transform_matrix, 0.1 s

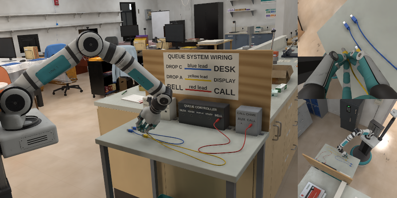R 608 -17 928, -16 62 -77, 21 -74 -64, 7, tips 0 -10 145, 12 -4 146, 9 8 146, -9 8 146, -12 -4 146. Base. Camera -87 -1171 1467, 52 81 -28, 82 -56 -7
matrix: 0.963 0.215 -0.162 0.608 0.269 -0.741 0.615 -0.017 0.012 -0.636 -0.772 0.928; gripper: 0.007; thumb: 0.000 -0.010 0.145; index: 0.012 -0.004 0.146; middle: 0.009 0.008 0.146; ring: -0.009 0.008 0.146; little: -0.012 -0.004 0.146
base: 0.000 0.000 0.000

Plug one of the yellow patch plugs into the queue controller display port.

matrix: 0.969 0.232 -0.085 0.629 0.237 -0.779 0.581 -0.027 0.069 -0.583 -0.810 0.940; gripper: 0.000; thumb: 0.000 -0.004 0.142; index: 0.002 0.000 0.140; middle: 0.001 0.001 0.140; ring: -0.001 0.001 0.140; little: -0.002 -0.001 0.140
